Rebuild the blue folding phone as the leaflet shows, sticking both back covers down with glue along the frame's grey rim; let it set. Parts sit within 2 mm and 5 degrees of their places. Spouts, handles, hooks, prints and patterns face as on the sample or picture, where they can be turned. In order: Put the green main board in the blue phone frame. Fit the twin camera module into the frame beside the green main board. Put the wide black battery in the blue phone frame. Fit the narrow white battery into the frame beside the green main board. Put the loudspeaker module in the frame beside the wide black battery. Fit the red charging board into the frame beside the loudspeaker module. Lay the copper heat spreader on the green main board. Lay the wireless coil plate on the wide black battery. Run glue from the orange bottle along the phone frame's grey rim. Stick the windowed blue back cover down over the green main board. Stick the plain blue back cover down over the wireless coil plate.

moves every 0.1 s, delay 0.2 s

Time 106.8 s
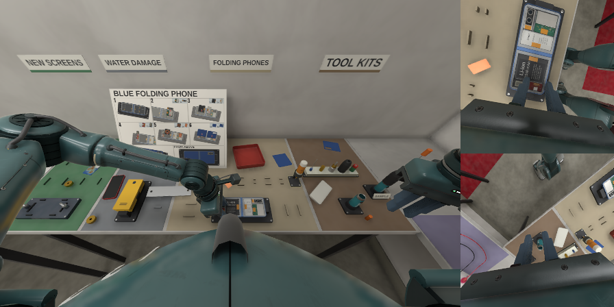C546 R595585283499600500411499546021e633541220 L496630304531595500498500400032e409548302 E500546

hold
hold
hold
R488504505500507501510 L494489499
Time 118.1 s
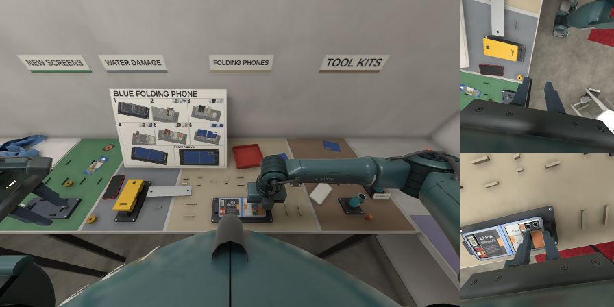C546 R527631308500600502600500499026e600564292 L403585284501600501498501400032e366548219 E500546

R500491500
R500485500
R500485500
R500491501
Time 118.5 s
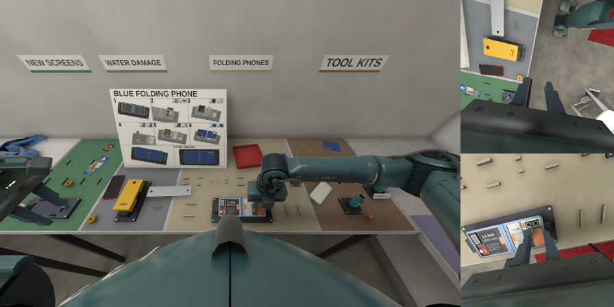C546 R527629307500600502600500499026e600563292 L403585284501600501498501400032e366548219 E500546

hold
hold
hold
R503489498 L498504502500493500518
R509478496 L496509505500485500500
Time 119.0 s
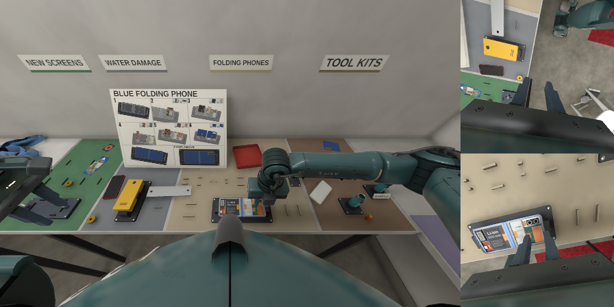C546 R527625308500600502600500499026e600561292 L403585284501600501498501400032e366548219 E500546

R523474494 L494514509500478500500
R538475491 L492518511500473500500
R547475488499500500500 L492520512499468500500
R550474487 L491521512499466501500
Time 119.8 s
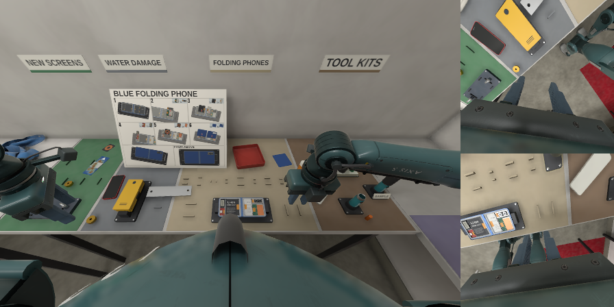C546 R553607300500600502600501499026e623548272 L398598291500600500562500421050e366546223 E500546

R551475483 L494514508500478500500
R550474483499500500500 L496509505500485500500
R547476482 L498504502500492500500
R542479483
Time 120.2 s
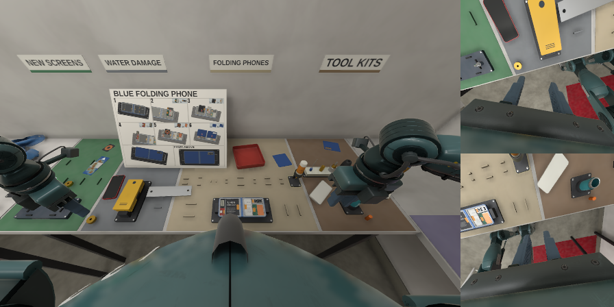C546 R575596293500600501600500499026e633541246 L395605296500600500588500453050e365544226 E500546

R533484484e499498460
R523489485499500499500
R512494491
hold
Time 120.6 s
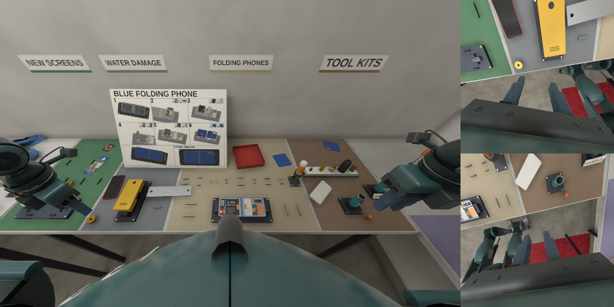C546 R592586286500600501600500499026e634537223 L394606296500600500592500460050e365544227 E500546

hold
hold
hold
B502503500
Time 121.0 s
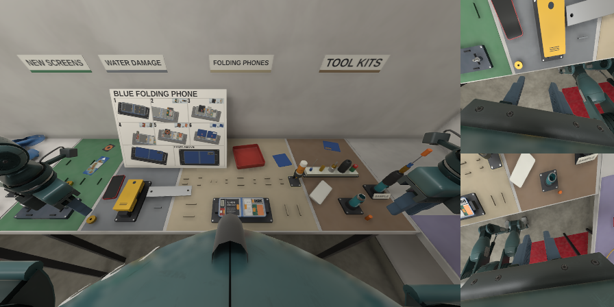C546 R595585283500600500600500499026e633537219 L394606296500600500591500460050e365544227 E500546

B505508500
L500501501 B508513500
B511519500
B515524500
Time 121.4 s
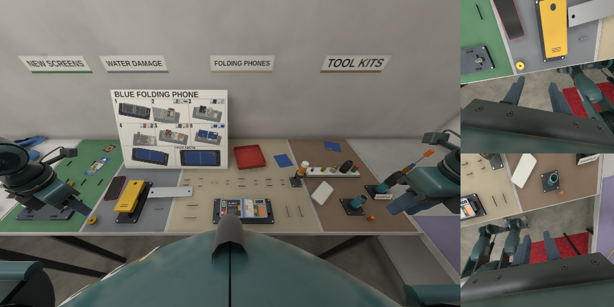C546 R595585283500600500600500499026e634537219 L394606296500600500591500460050e365544226 E500546

B518528500
B519531499
B521533499
B522535500
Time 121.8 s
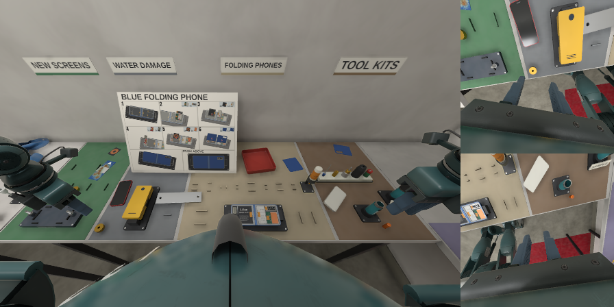C546 R595585283500600500600500499026e635537218 L394606296500600500591500459050e367544226 E500546

B523536500
B522537500
B522536500
B521534500
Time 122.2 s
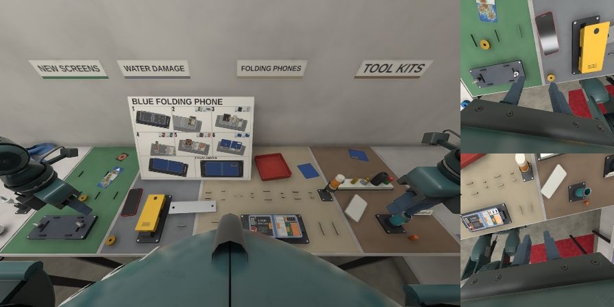C546 R595585283500600500600500499026e635537218 L394606296500600500591500459050e367544226 E500546

L500500500 B520532499
B518529499
B515524500
B512519500
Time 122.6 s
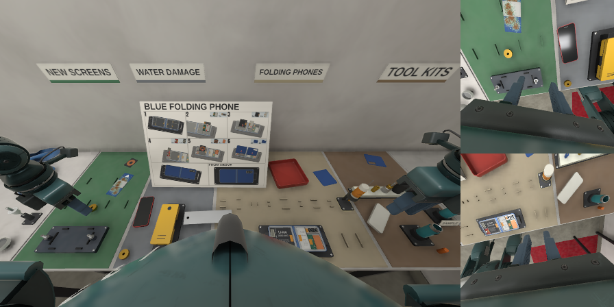C546 R595585283500600500600500499026e635537218 L394606296500600500591500459050e367544226 E500546

B509515500
B506510500
hold
hold
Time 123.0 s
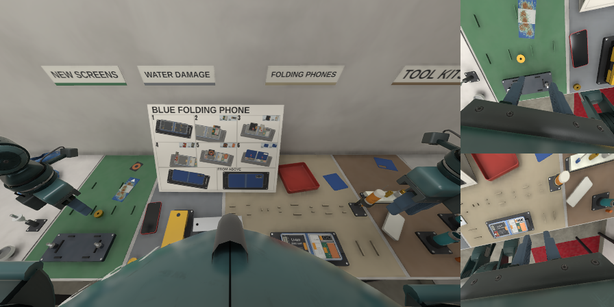C546 R595585283500600500600500499026e634537219 L394606296500600500591500460050e366544226 E500546

hold
L500502511
L498506525
L499509538
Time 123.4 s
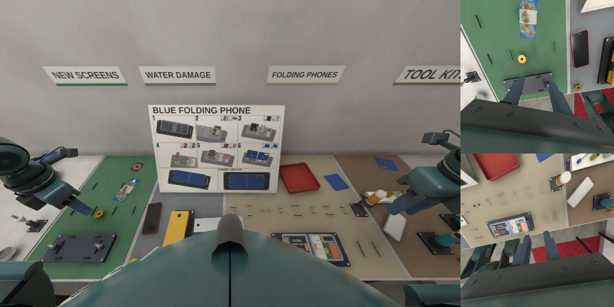C546 R595585283500600500600500499026e633537220 L394606297500600500591500460050e365544227 E500546

L500510547
L500511553
L499513556
L499513557e519490558
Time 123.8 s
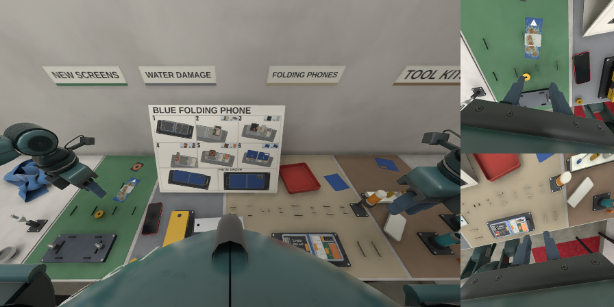C546 R595585283500600500600500499026e633537219 L394610314500600499591500459050e365538243 E500546

L499512557e523493555
L498512558
L498513557501500501500
L499515551
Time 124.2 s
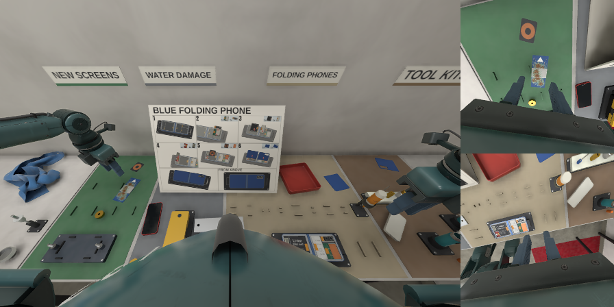C546 R595585283500600500600500499026e633537219 L394616339500600499591500459050e373534268 E500546

L499518543
L499520527
L499519511
L498511502
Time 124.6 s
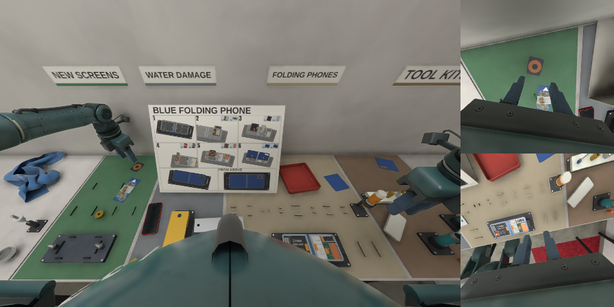C546 R595585283500600500600500499026e633537219 L394623359500600500591500459050e387540287 E500546

hold
hold
L500500500
hold
hold
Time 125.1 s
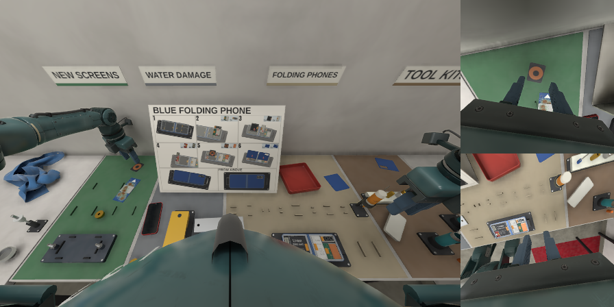C546 R595585283500600500600500499026e633537219 L394627360499600500591501459050e390544290 E500546

L499500500
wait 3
L498512499
L496524498e506510505
L497527498e507512505
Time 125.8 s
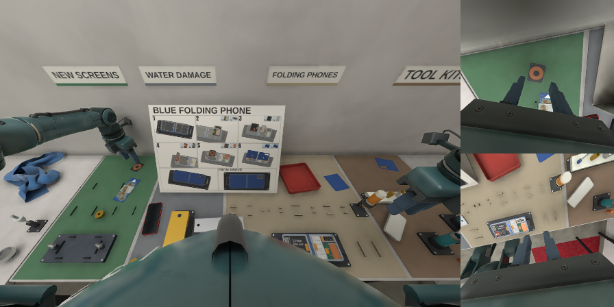C546 R595585283500600500600500499026e633537219 L394627360499600500591501459050e390544290 E500546

L498522499
L499513499
hold
hold
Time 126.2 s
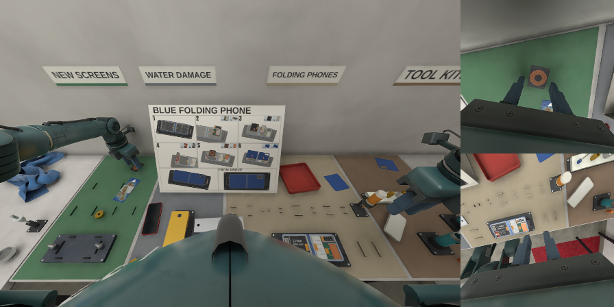C546 R595585283500600500600500499026e633537219 L393637360499600500591500459050e393549292 E500546

hold
L500500500
L501500501
L501501501
L501502500
L500503500
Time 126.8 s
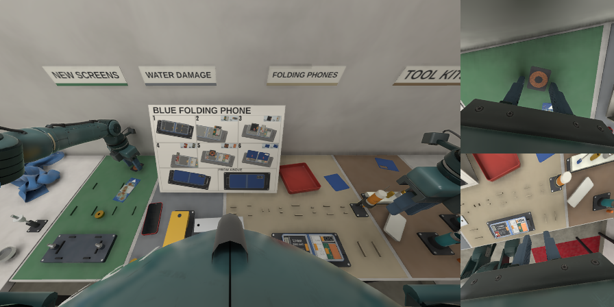C546 R595585283500600500600500499026e633537219 L393638360499600500591501459050e393550292 E500546

L500504500
L500504500
L500503500
L500500500
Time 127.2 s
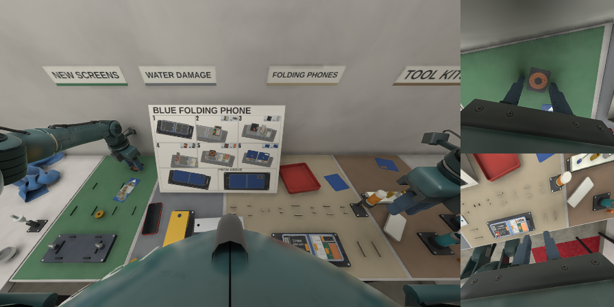C546 R595585283500600500600500499026e633537219 L393639360499600500591501459050e394550292 E500546

hold
hold
hold
hold
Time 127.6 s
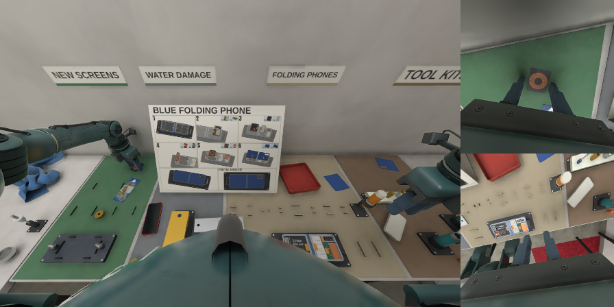C546 R595585283500600500600500499026e633537219 L393639360499600500591501459050e394550292 E500546

hold
L500503500
L500505500
L500506500
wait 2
L500505500
L500503500500500500487
hold
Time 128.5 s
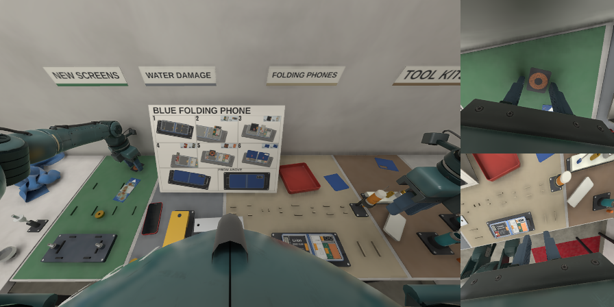C546 R595585283500600500600500499026e633537220 L393640360499600500591501459050e394551293 E500546

hold
hold
hold
hold
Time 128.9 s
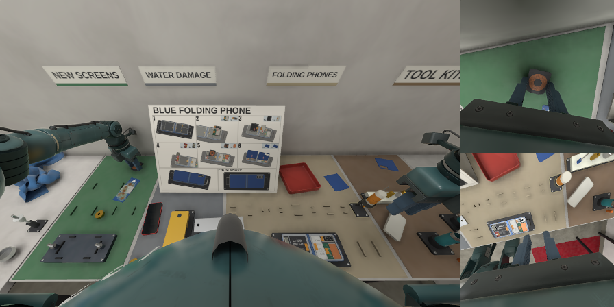C546 R595585283500600500600500499026e633537220 L393639360499600500591501459038e394551292 E500546

hold
hold
L500497500
L500489500
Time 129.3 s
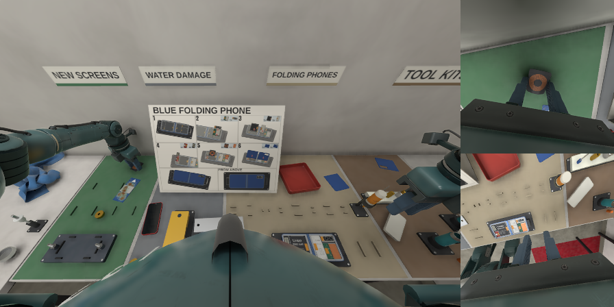C546 R595585283500600500600500499026e633537220 L393639360499600500591501459038e394551292 E500546

L500478500
L502470497
L510465486500497500500
Re499500500 L518465472500495500500e474469475
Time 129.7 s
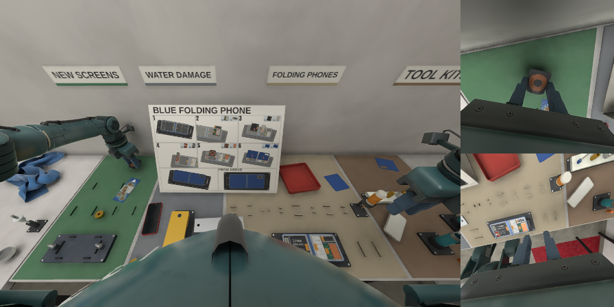C546 R595585283500600500600500499026e633537219 L393633360499600500591501459037e392548291 E500546

L526472459500493500500
L531480451499490500500
L534485448499490499500
L534487448499490499500
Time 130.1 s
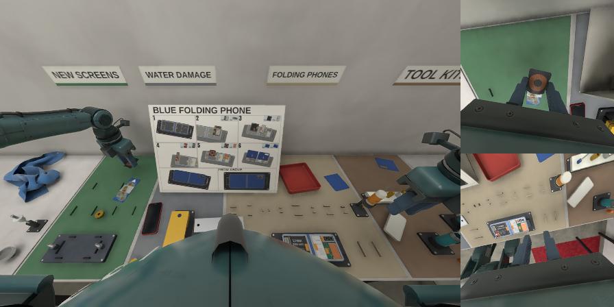C546 R595585283500600500600500499026e633537219 L401620347499600501594501467037e382536281 E500546

L534487447499490500500e486494474
L534487447499491500500e488495476
L534488448499491499500e489498477
L533488449499490499500e493500483
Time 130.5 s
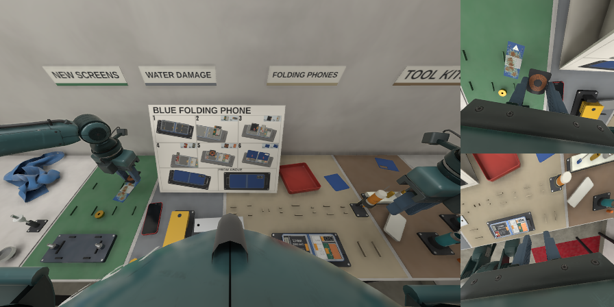C546 R595585283500600500600500499026e633537219 L415614324499600501598501481037e373533268 E500546

L529489454499491499500
L525489461499493499500
L518492470499495500500
L513495480499496500500
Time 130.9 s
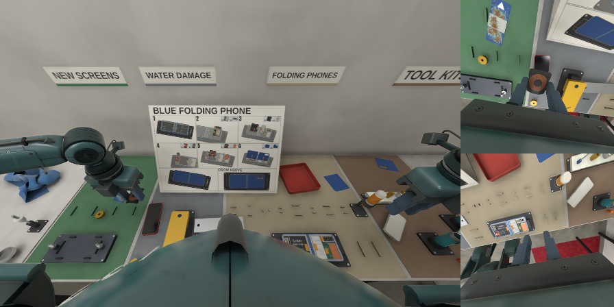C546 R595585283500600500600500499026e633537219 L428609303500600501600500494037e370533260 E500546

L507498490
hold
hold
hold
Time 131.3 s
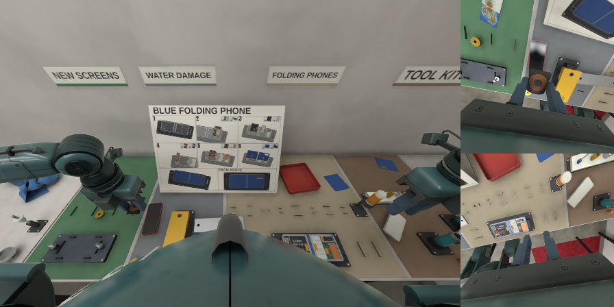C546 R595585283500600500600500499026e633537219 L433607296500600500600500499037e369533259 E500546

hold
B499497500
B498494500
B498491500
B497489500
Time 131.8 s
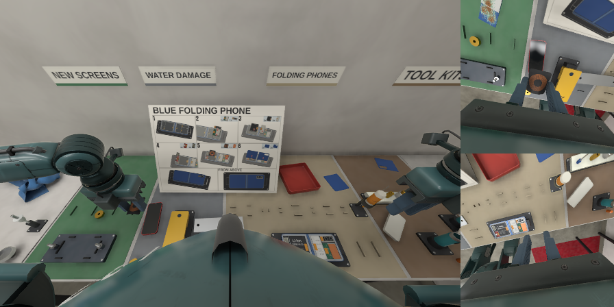C546 R595585283500600500600500499026e633537219 L433607296500600500600500499037e369533259 E500546

B496486500
B496483500
B495481500
B494478500
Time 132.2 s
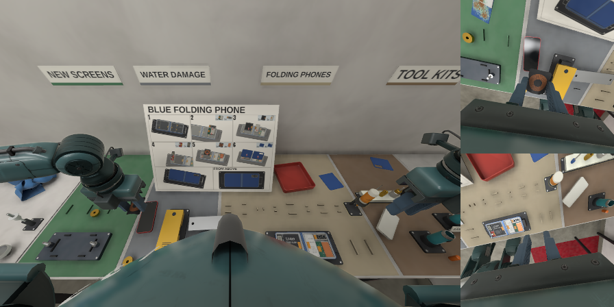C546 R595585283500600500600500499026e633537220 L433607296500600500600500499037e369533259 E500546

B493476500
B493474500
B493472500
B492469500
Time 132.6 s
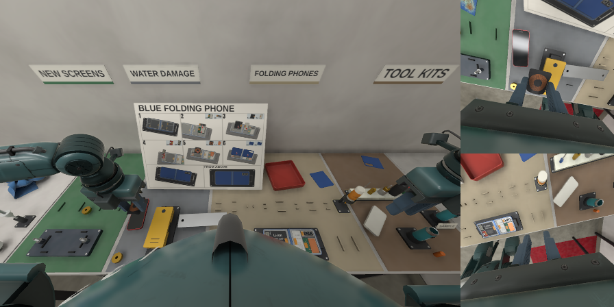C546 R595585283500600500600500499026e632537220 L433607296500600500600500499037e368533259 E500546

B491467500
B491466500
B491465500
B490463501
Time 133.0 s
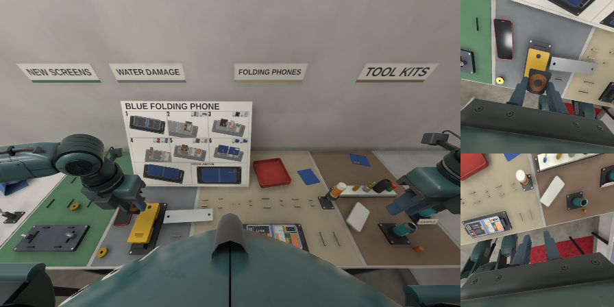C546 R595585283500600500600500499026e631537220 L433607296500600500600500499037e368533259 E500546

B490462501
B490461500
B489461500
B489460500
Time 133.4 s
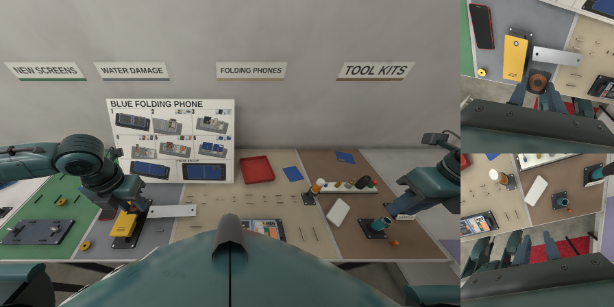C546 R595585283500600500600500499026e631537220 L433607296500600500600500499037e367533260 E500546

B489460500
B489460500
B489460500
B490461500
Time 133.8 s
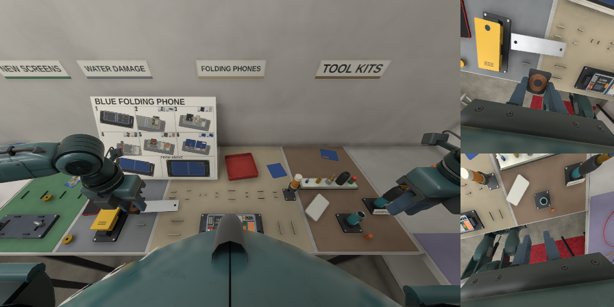C546 R595585283500600500600500499026e631537220 L433607296500600500600500499037e367533260 E500546

B490461500
B490462500
B490463500
B490464500
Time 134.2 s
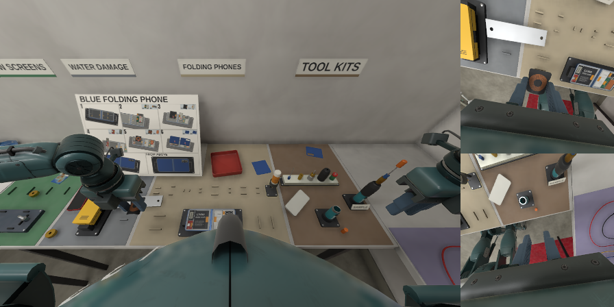C546 R595585283500600500600500499026e631537220 L433607296500600500600500499037e367533259 E500546

B491465500
B491467500
B492469500
B492471500
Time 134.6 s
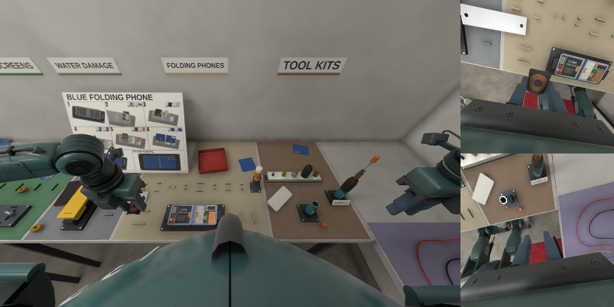C546 R595585283500600500600500499026e631537220 L433607296500600500600500499037e368533259 E500546

B493473500
B493475501
B494477501
B495480500
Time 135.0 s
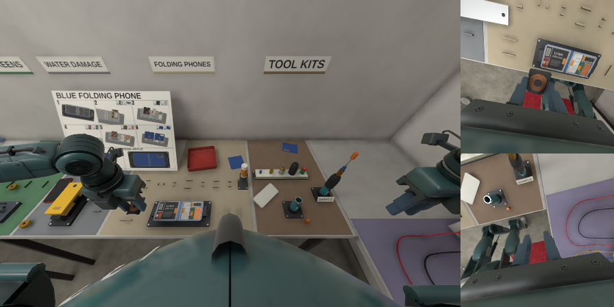C546 R595585283500600500600500499026e632537220 L433607296500600500600500499037e368533259 E500546

B496483499
B496485500
B496488500
B497491500
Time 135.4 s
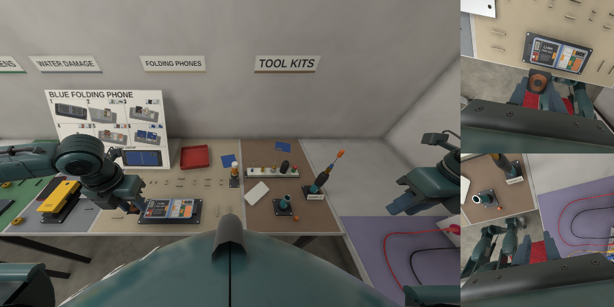C546 R595585283500600500600500499026e632537220 L433607296500600500600500499037e369533259 E500546

B498494500
B499496500
hold
hold
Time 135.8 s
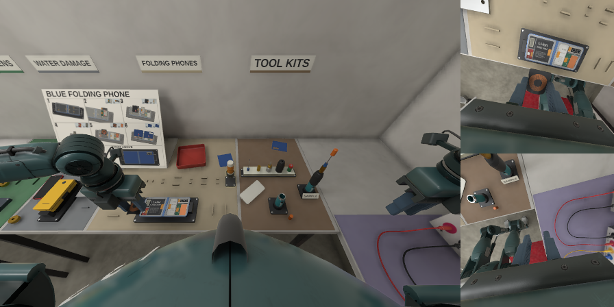C546 R595585283500600500600500499026e633537219 L433607296500600500600500499037e369533259 E500546

hold
L500509505
L501518511
L501528517
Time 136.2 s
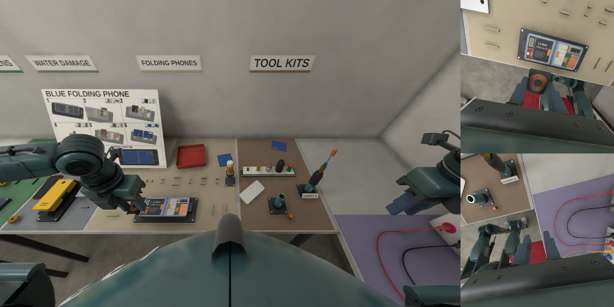C546 R595585283500600500600500499026e633537219 L433607296500600500600500499037e370533259 E500546

L501534520
L501535519
L501532516e508515518
L500526509
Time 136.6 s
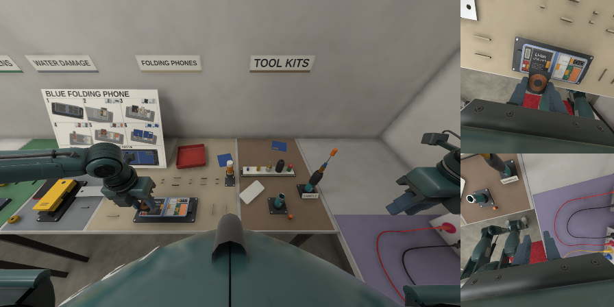C546 R595585283500600500600500499026e633537219 L433620303500600499600500499037e373535267 E500546

L500519504
L500510501
hold
hold
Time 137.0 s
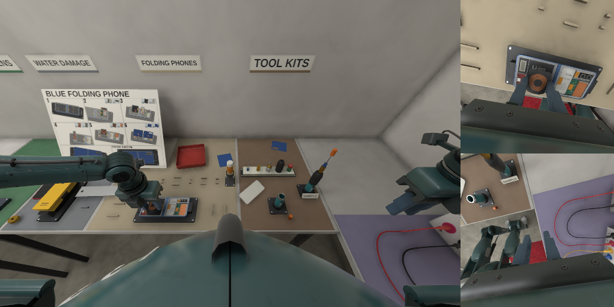C546 R595585283500600500600500499026e633537219 L434630307500600500600500499037e376540272 E500546

hold
hold
hold
L501500500
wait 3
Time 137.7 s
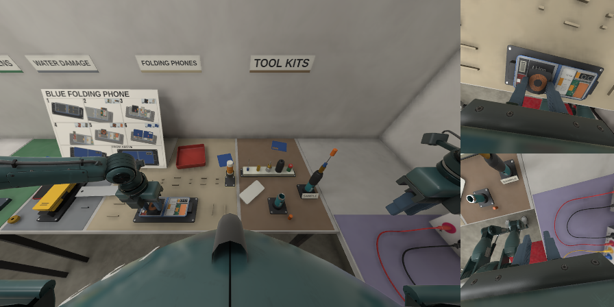C546 R595585283500600500600500499026e633537219 L434630307501600500600499499037e376540273 E500546

hold
L500502502
L499504503
hold
L500502501
L500503501
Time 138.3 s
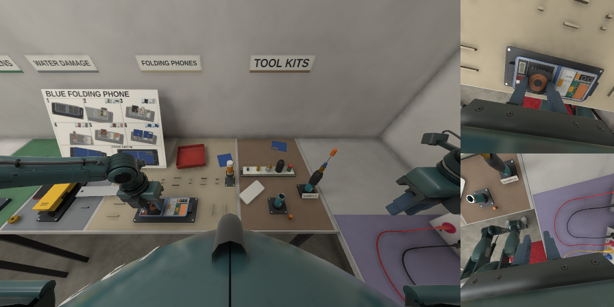C546 R595585283500600500600500499026e633537219 L434631308501600500600499499037e376541273 E500546

L500503500
L500502500
L500502500
L500503500
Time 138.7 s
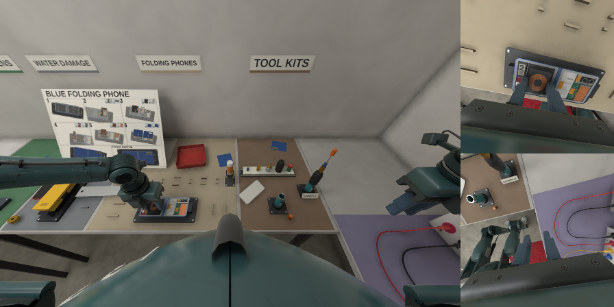C546 R595585283500600500600500499026e633537219 L434632308501600500600499499037e376541274 E500546

hold
L500500500
hold
hold
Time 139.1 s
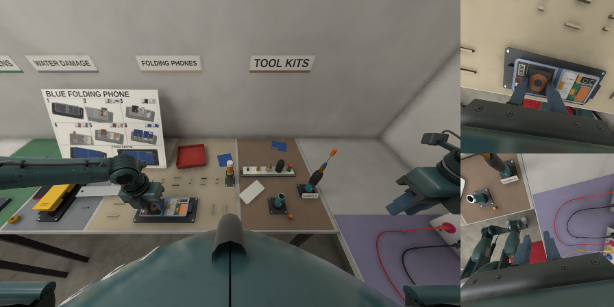C546 R595585283500600500600500499026e633537219 L434633308501600500600499499037e376541274 E500546

hold
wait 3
L499499500
hold
hold
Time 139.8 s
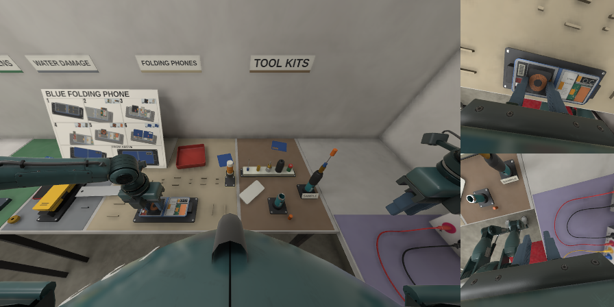C546 R595585283500600500600500499026e633537219 L434633308501600500600499499037e376541274 E500546

hold
L500500500500500500507
hold
hold
hold
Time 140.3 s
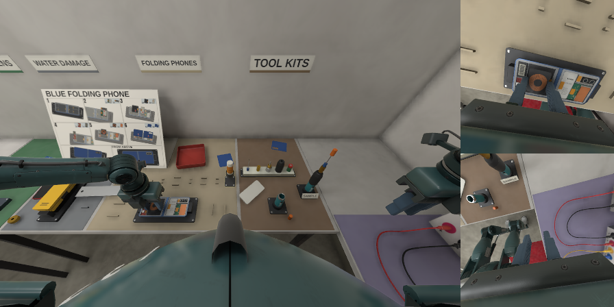C546 R595585283500600500600500499026e633537219 L434632308501600500600499499042e376541274 E500546

L500498500
L500495500
L500490500
L500485500
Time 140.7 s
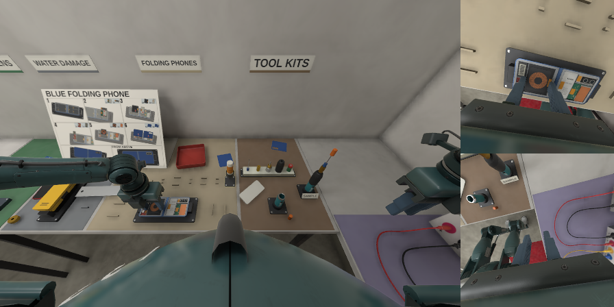C546 R595585283500600500600500499026e633537219 L434632308501600500600499499044e376541273 E500546

L500486500
L500493500
L500498500
hold
